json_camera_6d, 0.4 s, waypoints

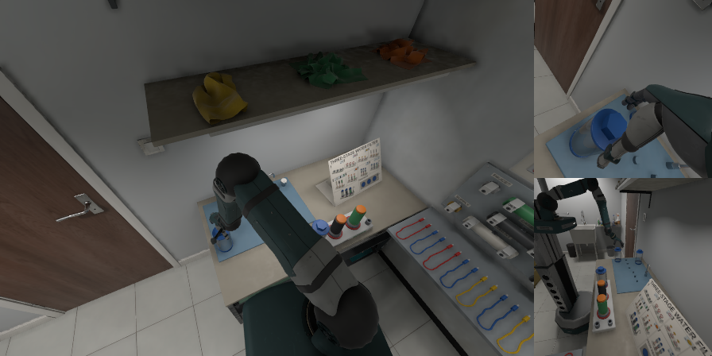R -220 238 973, 0 66 75, -67 -56 49, 96, tips 15 -10 124, 23 103 125, 7 103 125. Base. Head -10 49. Camera 1077, 0 -66 -75
{"arm": {"position": [-0.220, 0.238, 0.973], "rotation": [-0.743, 0.506, -0.439, -0.669, -0.559, 0.490], "gripper": 0.096, "thumb": [0.015, -0.010, 0.124], "index": [0.023, 0.103, 0.125], "middle": [0.007, 0.103, 0.125]}, "base": [0.000, 0.000, 0.000], "head": [-0.175, 0.854]}

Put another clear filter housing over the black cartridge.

{"arm": {"position": [-0.222, 0.260, 0.996], "rotation": [-0.744, 0.503, -0.439, -0.668, -0.560, 0.490], "gripper": 0.096, "thumb": [0.014, -0.010, 0.124], "index": [0.023, 0.103, 0.125], "middle": [0.007, 0.103, 0.125]}, "base": [0.000, 0.000, 0.000], "head": [-0.174, 0.854]}
